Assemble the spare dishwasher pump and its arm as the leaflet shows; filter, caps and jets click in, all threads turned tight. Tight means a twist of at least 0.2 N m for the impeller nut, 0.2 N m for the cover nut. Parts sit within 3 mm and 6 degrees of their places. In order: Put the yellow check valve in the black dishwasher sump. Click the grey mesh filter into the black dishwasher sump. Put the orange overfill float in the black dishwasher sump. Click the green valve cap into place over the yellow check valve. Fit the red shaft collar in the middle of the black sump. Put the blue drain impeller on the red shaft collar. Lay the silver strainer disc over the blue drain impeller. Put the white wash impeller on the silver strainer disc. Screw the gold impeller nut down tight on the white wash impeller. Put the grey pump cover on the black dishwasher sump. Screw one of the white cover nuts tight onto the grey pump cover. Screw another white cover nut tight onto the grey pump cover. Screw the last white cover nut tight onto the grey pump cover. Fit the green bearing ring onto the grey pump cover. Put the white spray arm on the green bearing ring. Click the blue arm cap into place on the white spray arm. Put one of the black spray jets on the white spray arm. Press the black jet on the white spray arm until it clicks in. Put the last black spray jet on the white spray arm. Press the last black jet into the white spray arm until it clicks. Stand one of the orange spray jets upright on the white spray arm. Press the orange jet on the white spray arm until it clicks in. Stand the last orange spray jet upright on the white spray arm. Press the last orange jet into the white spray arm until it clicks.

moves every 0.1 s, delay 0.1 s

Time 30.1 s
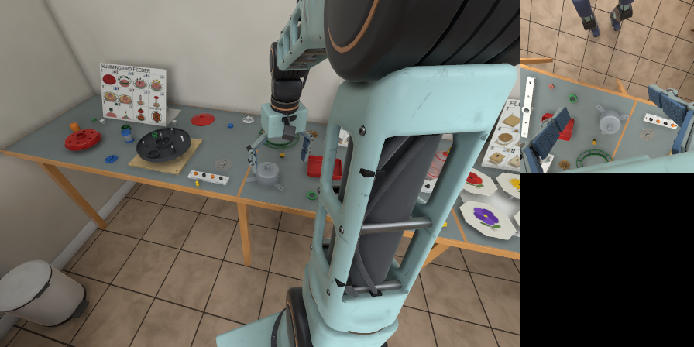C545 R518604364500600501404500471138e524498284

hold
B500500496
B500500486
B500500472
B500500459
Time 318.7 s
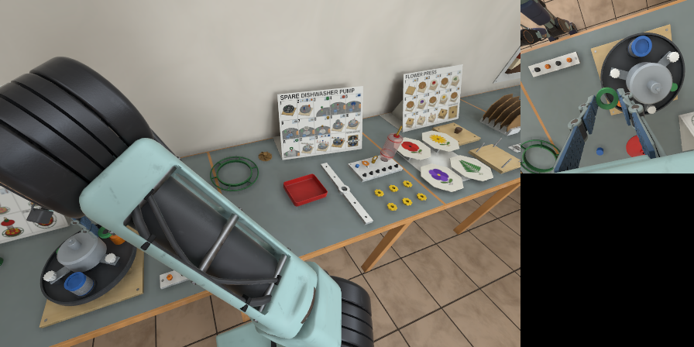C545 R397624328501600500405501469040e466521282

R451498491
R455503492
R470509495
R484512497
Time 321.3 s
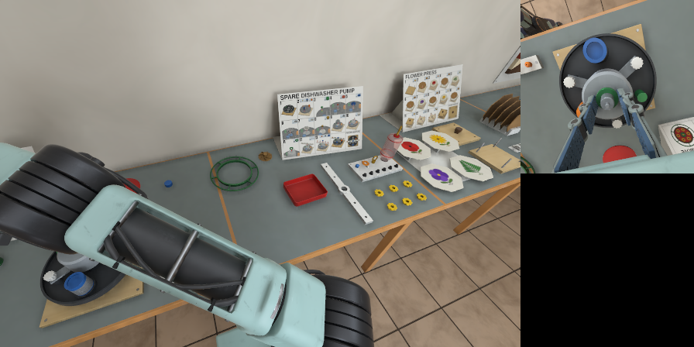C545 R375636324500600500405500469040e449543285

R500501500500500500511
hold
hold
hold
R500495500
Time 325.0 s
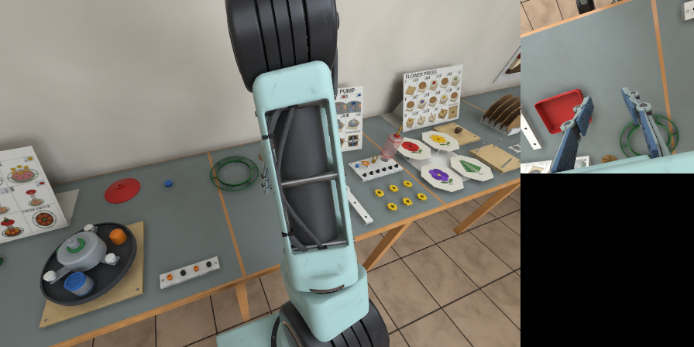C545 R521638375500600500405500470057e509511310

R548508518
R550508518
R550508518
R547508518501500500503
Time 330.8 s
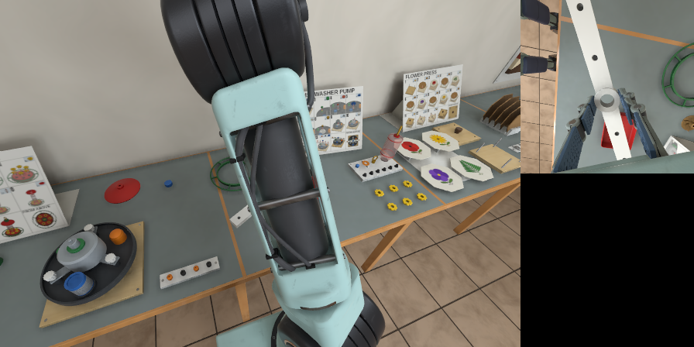C545 R511631365500600500433500574045e499508299

R452486478499519500500e488495472
R453486479499518501500e489496474
R457488481500517501500e492497477
R465490484500515500500e495498482
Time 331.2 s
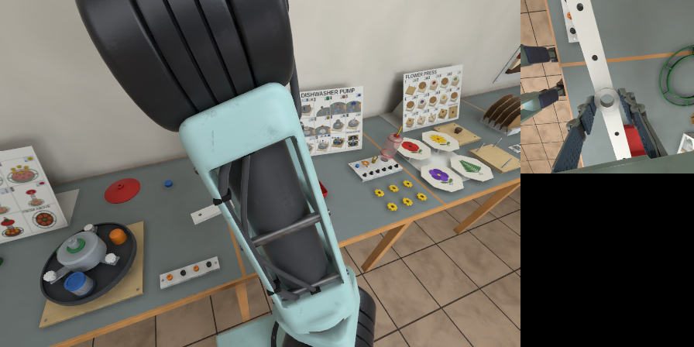C545 R491625356500600500455500590045e494505286

R474492489500511500500
R485495494499506501500
hold
R499500499500500500500
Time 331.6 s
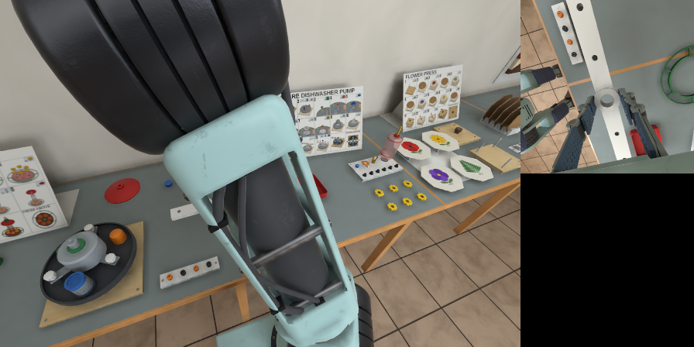C545 R481622352500600500469500595045e492504280

hold
hold
B500501500
B501504500
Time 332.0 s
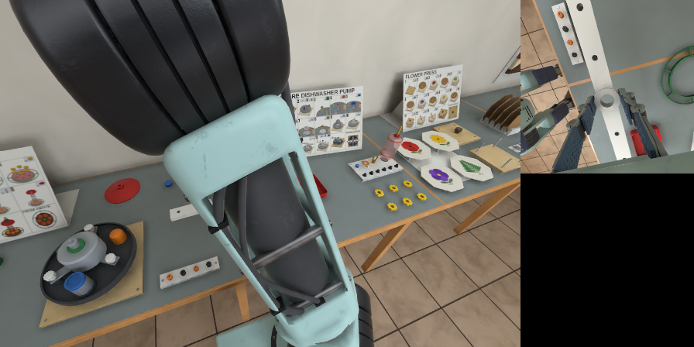C545 R481623352500600500468500595045e492504279

B501508500
B502513500
B502517500
B503522500
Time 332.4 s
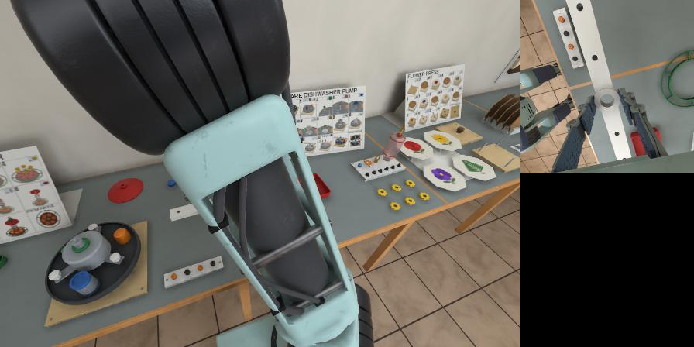C545 R481623352500600500468500595045e493504280

B503525500
B504528500
B504530500
B504532499
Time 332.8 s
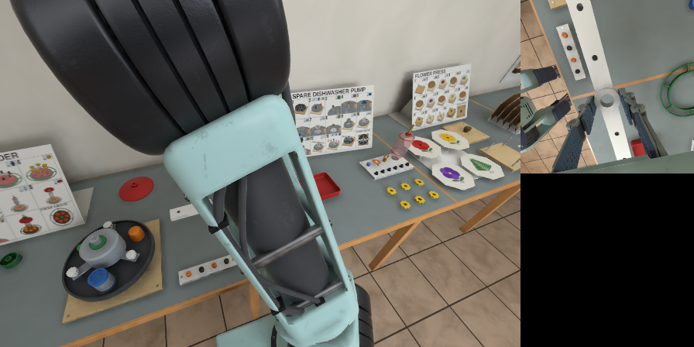C545 R481623352500600500468500595045e494504280

B504535499
B505536500
B505537500
B505537500
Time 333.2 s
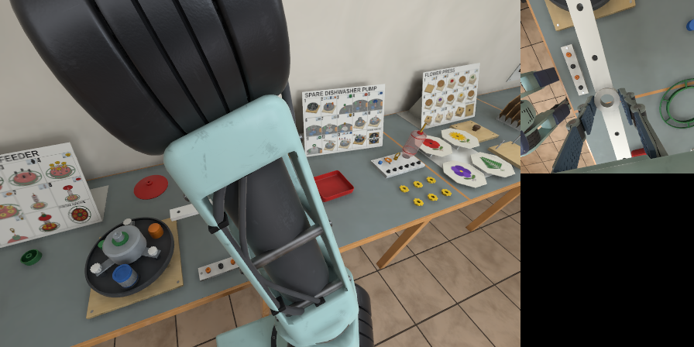C545 R481623352500600500468500595045e494504280

B505538500
B505537500
B505536500
B504533500
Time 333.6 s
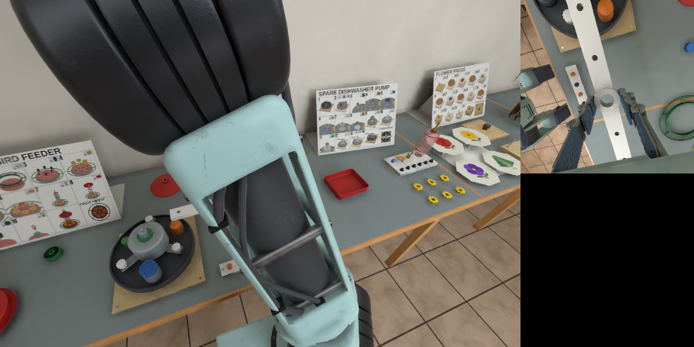C545 R481623352500600500468500595045e494504280

B504531499
B504528499
B504526500
B503523500
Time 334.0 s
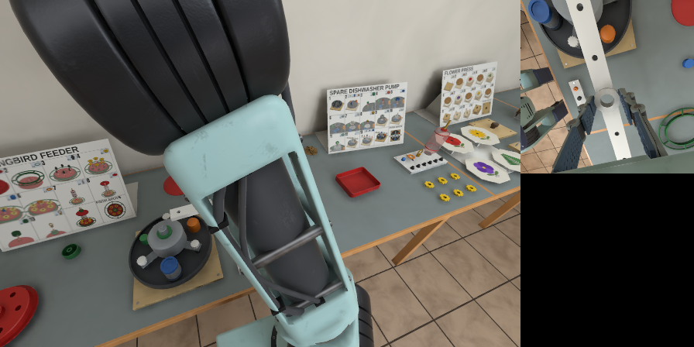C545 R481623352500600500468500595045e493504280

B502519500
B502515500
B501510500
B501505500
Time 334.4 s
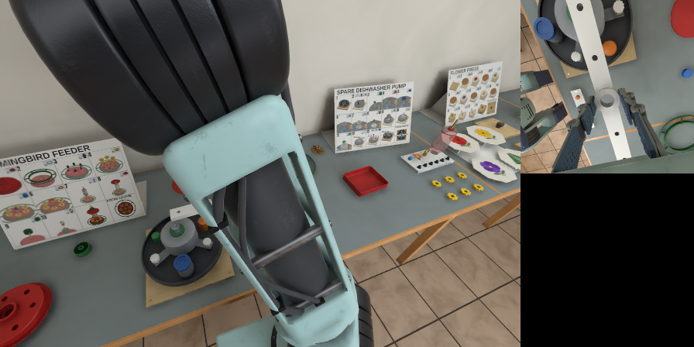C545 R481623352500600500468500595045e493504280

hold
hold
hold
hold
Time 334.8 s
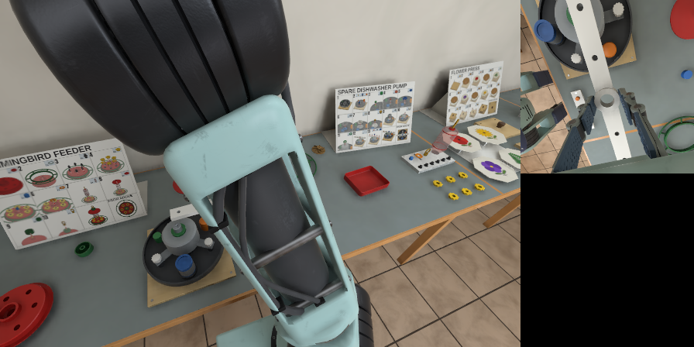C545 R481623352500600500468500595045e492504279

R498491499
R493483497
R481480491
R468482486
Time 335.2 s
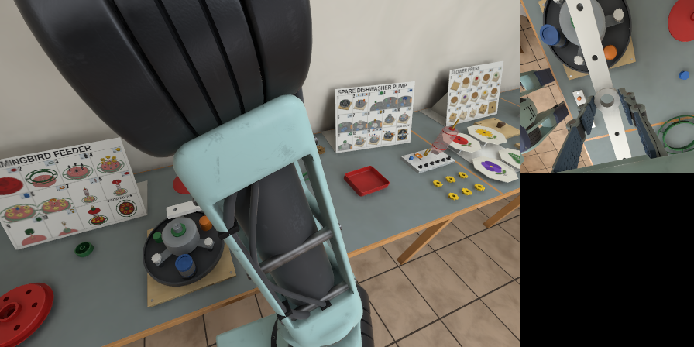C545 R478618351500600500468500595045e494503278

R459490481
R455498479
R453504479
R455508480
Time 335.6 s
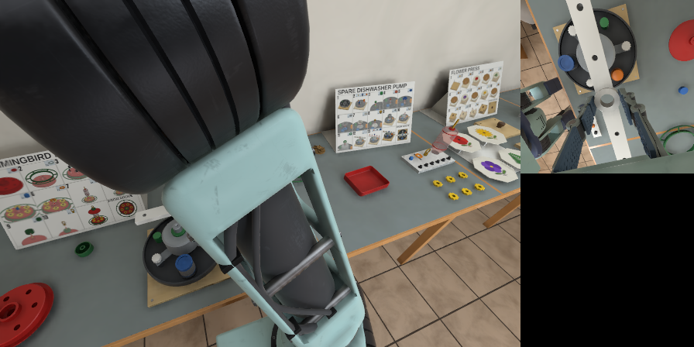C545 R460614343501600500468500595045e492503273

R461516482500499501500
R467522485
R480522491e480511498
R491518496
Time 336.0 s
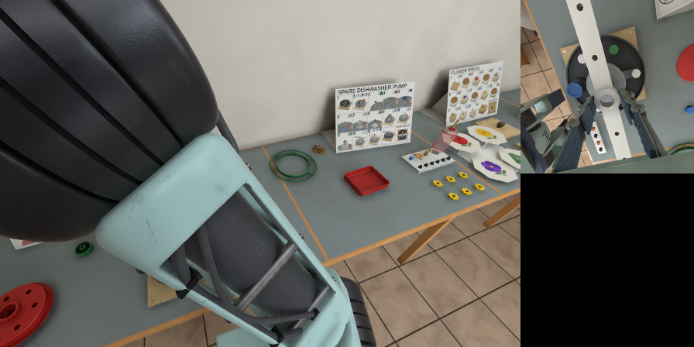C545 R444622336501600500468500595045e483507270

R498510499
hold
hold
hold
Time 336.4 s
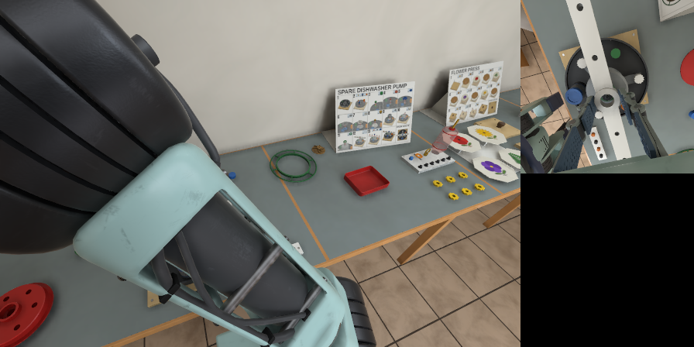C545 R443626335500600500468500595045e479509270

R502504500501500500500
R503508500502500501500
R502509499
R501507500
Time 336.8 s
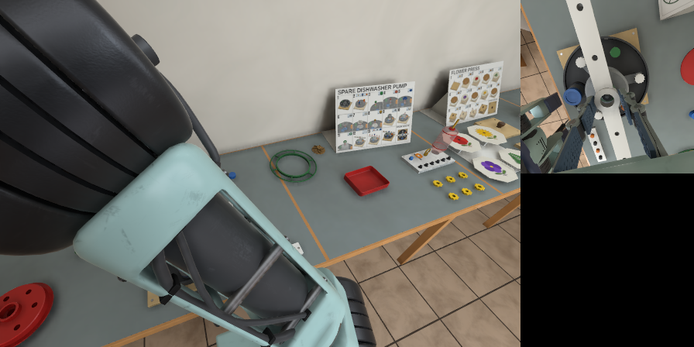C545 R443628335499600502468498595045e479509270

R501507500
R500506500
hold
hold
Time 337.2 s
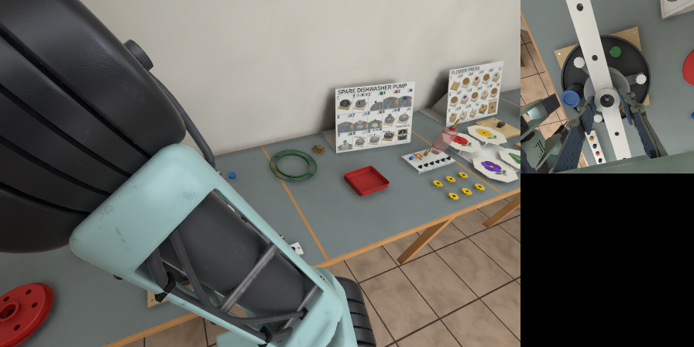C545 R443631335499600502468498595045e478510271

hold
R500503500
R500507500
R500508500
R500507500
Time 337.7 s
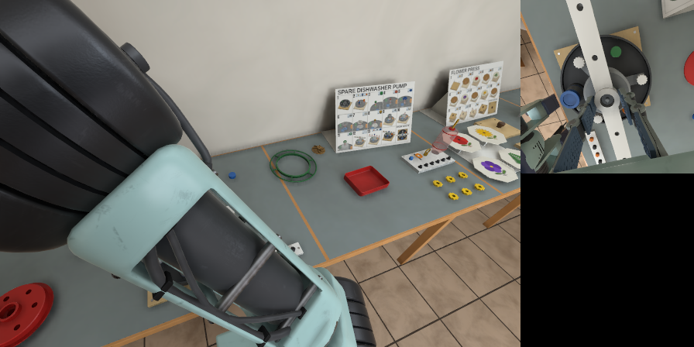C545 R443632335499600502468498595045e477511271

R500504500
hold
hold
R500502500500501500510
hold
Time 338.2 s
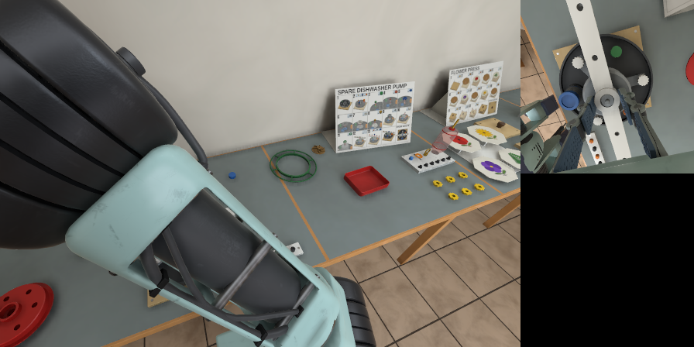C545 R443634335499600502468498595045e476511272

hold
hold
R500495500
R500487500
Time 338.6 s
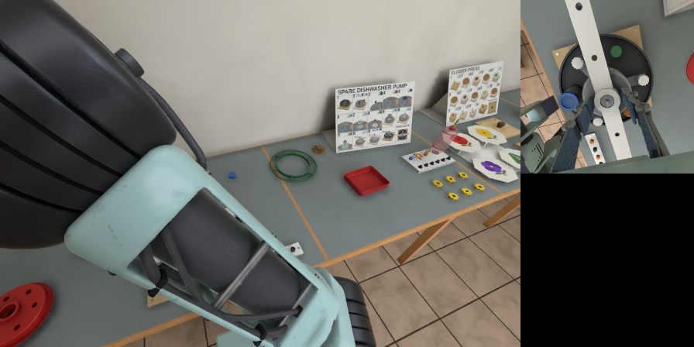C545 R443634335499600502468498595055e476512272

R501480505500497500500
R504476514500493500500
R508481525500488500500
R511491534499483500500
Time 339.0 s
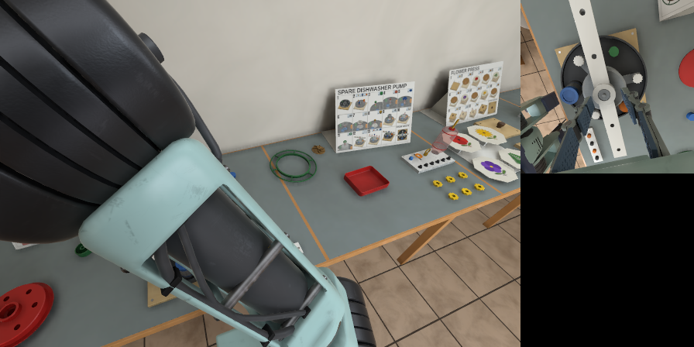C545 R444627338499600502464498593055e480509272

R512499539499480500500
R513505542500479500500
R514508541500479500497
R513509541500480500500
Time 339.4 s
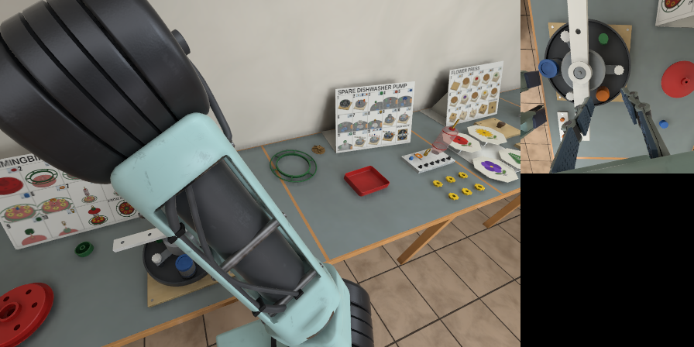C545 R450625354499600501439499579055e479511283

R513509541500480500500
R513509540500480500500e497515530
R513509541501479500500e498517531
R512509541501479501500e502517531
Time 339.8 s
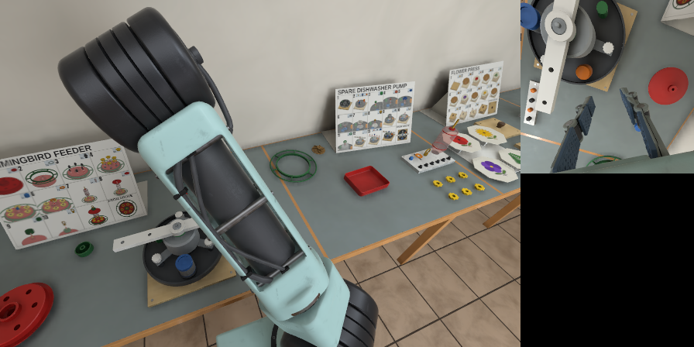C545 R456629372499600500417500556052e477518298

R513509542501480501500
R513509541500480500500
R513510540500479500497
R513512540501479500500
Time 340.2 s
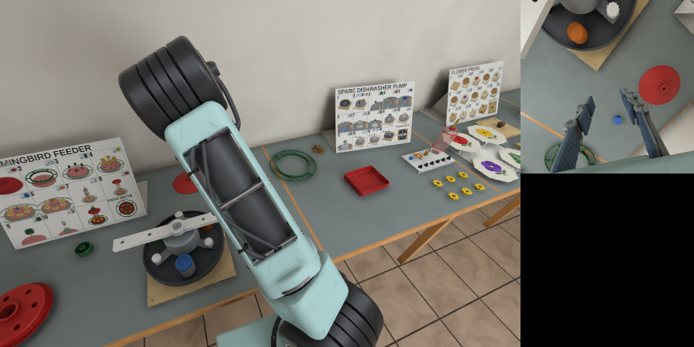C545 R462633390500600499404500528052e479527313

R514514542501480501500
R513517541501480501500
R513522540501480500500
R512527538501481500500
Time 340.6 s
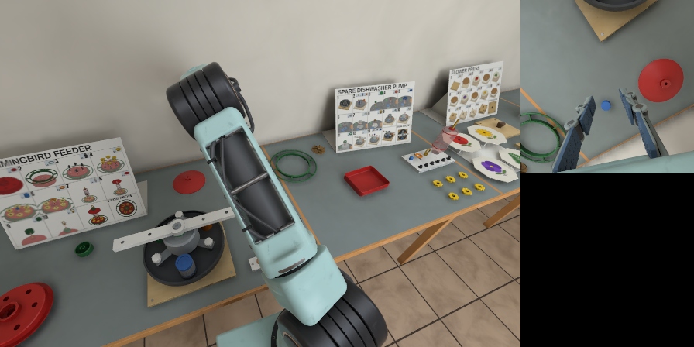C545 R468639408500600499400500497049e484539328

R510533533501484500500
R508537525501488501500
R504536516501492501500
R501527508
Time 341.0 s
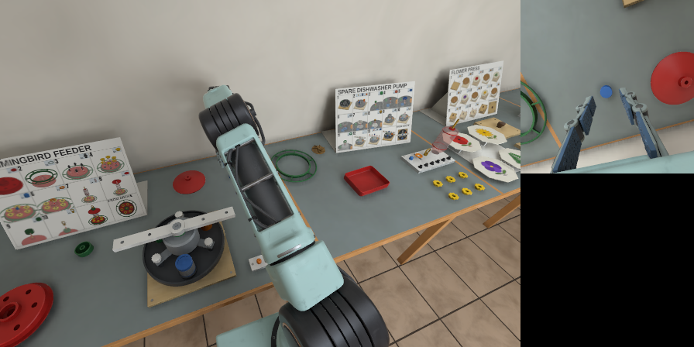C545 R473652422500600499404500472049e489557341

R500516502501499500500
hold
hold
hold
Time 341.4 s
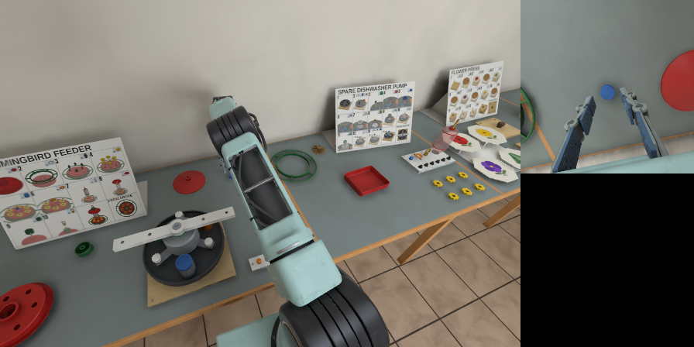C545 R474660424500600499405500469049e490563343

hold
R499507500
R499514499
R500518499
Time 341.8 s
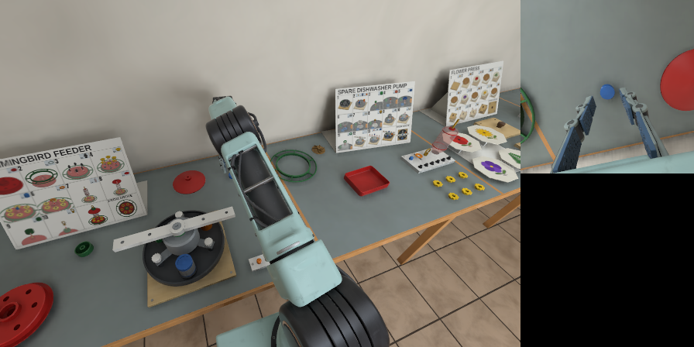C545 R474661424500600500405500469049e490563343

R500517500
R500515500
R500513500
R500507500
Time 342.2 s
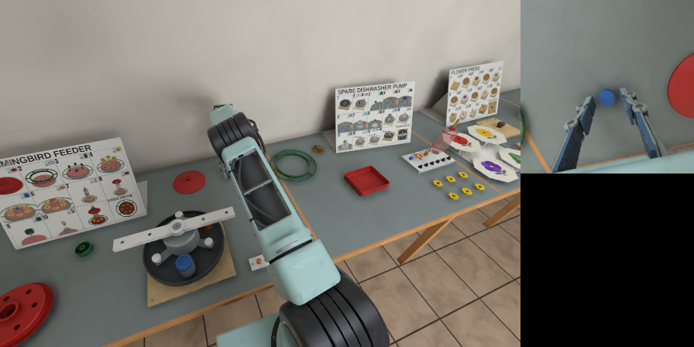C545 R474669424500600500405500469049e490568344

hold
hold
R500500500501500500460
R500500500501500500460
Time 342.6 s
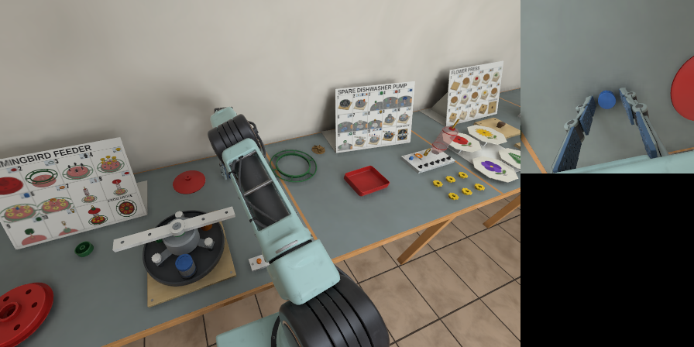C545 R474670424500600500405500469049e490569344

R500500500500500500460
R500500500500500500460
hold
hold
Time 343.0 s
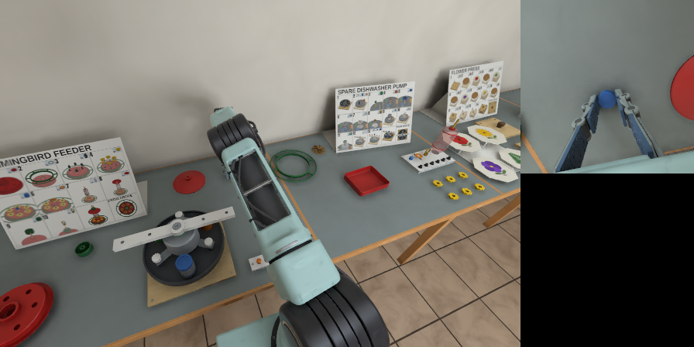C545 R474670424500600501405500469031e490568344

R500499500
R500492500
R500482500
R499468497
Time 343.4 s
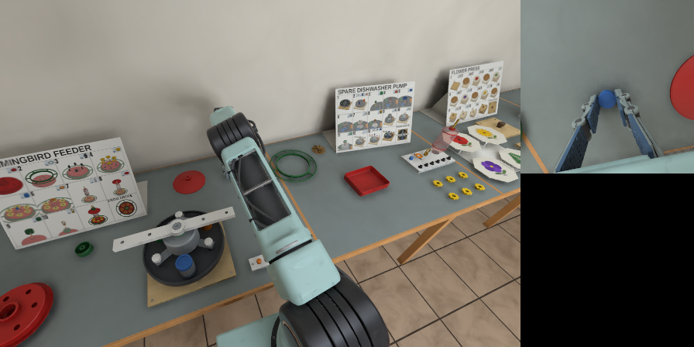C545 R474669424500600501405500469031e490567343

R498456495
R496449491e495468487
R495448487499500500500
R493452481
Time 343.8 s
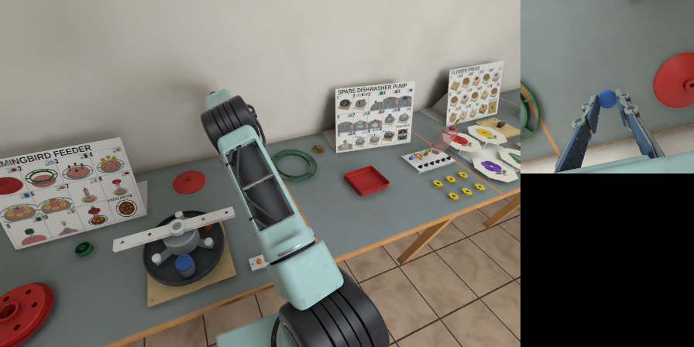C545 R473651422500600501405500469031e489554339

R492453478
R490457475
R490462475
R492472480
